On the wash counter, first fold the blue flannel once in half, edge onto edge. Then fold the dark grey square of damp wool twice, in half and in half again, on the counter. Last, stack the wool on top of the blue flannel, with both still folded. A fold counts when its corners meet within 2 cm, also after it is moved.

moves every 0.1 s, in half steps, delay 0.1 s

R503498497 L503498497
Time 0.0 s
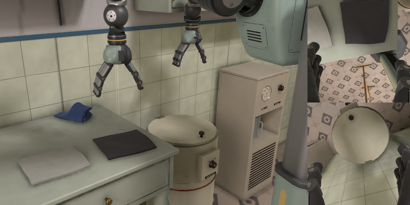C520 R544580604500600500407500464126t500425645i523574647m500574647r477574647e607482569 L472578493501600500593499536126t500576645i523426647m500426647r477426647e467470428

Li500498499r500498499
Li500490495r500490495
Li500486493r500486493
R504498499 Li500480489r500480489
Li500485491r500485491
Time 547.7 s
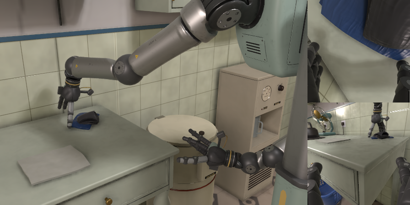C520 R528636493403488522523496597126t500424644i523602630m500574647r477603629e659596488 L406628557474596512535521409126t500578644i523426646m500426647r477426647e481561487

L499492490
L499490490
L501490492
L501492492
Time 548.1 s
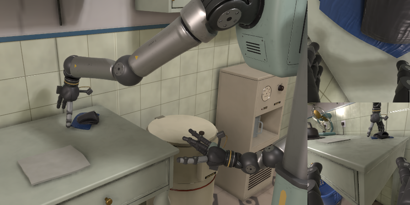C520 R528636493403488522523496597126t500424644i523602630m500574647r477603629e659596488 L405627556473596512535521409126t500578644i523426646m500426647r477426647e481562486

L499492490
L499492490
L501492489
L502492490
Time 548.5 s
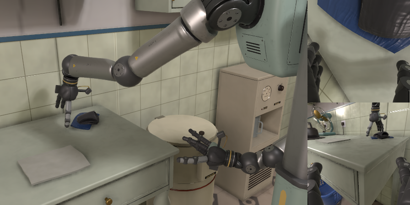C520 R528636493403488522523496597126t500424644i523602630m500574647r477603629e659596488 L405626554473596512535521409126t500578644i523426646m500426647r477426647e480562485

hold
hold
hold
L495490488502486496500
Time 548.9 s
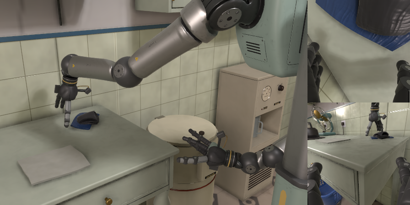C520 R528636493403488522523496597126t500424644i523602630m500574647r477603629e659596488 L404625553473596512535521409126t500578644i523426646m500426647r477426647e480562484

L485484476503472492500
L481482472503466492500
L485484471502466490500
L485484473502464490500
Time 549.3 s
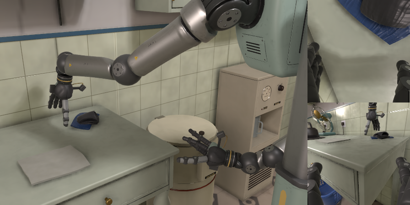C520 R528636493403488522523496597126t500424644i523602630m500574647r477603629e659596488 L400623548478597508557520420126t500578644i523426646m500426647r477426647e479560486

L488486474503464492500
L488488474503466492500
L488490474505466490500
L491490474503466492500
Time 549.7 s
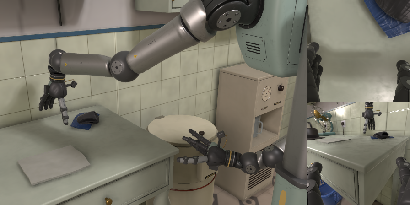C520 R528636493403488522523496597126t500424644i523602630m500574647r477603629e659596488 L397621542484598506577517439126t500578644i523426646m500426647r477426647e477557486

L495492476503466492500
L496492477503466492500
L497494476502466493500
L500496476500464494500
